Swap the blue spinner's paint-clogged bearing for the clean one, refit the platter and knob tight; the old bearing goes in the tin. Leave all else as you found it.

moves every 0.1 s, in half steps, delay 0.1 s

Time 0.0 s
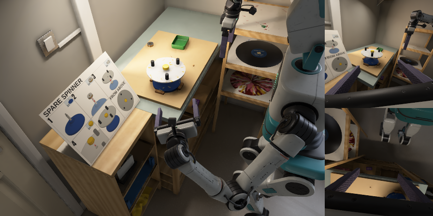C548 R574681508500600500457500410128e645613534 L510677414505522597595470502128e557718340

hold
R500496500 L500496500
R500482500e500482500 L500482500e500484500
R500466500e500464500 L500466500e502466500
R500454500e500456500 L502454500e500454500
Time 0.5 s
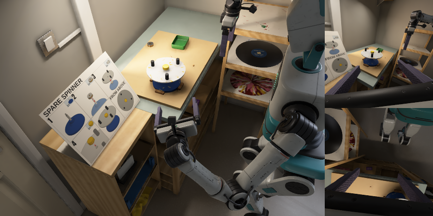C548 R574678508500600500457500410128e645612534 L510674414505522597595470502128e556716340

R500448500e500456498 L500448500e496452498
R500450500e500458498 L500450500e496454500
R500456500e500458498 L500458500e498458500
R500462500e500460500 L500462500e500462500
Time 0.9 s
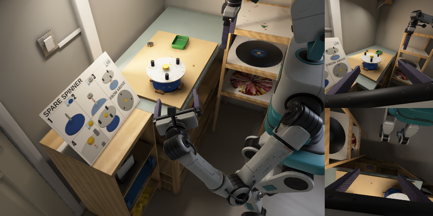C548 R574667508500600500457500410128e645602533 L510663414505522597595470502128e556706340

R500464500e500460500 L500462500e502462500
R500466500e500460502 L500464500e502462500
R500472500e498462504 L500472500e506466500
R500486500e498478504
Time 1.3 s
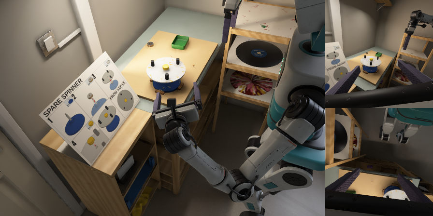C548 R574659508500600500457500410128e645593533 L510655414505522597595470502128e556697340

L500498500
hold
hold
hold
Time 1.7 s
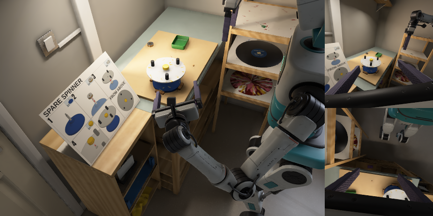C548 R574659508500600500457500410128e645591534 L510654414505522597595470502128e557695340

hold
R500500500 B500500505
B500500513
B500500524
L500500498 B500500534
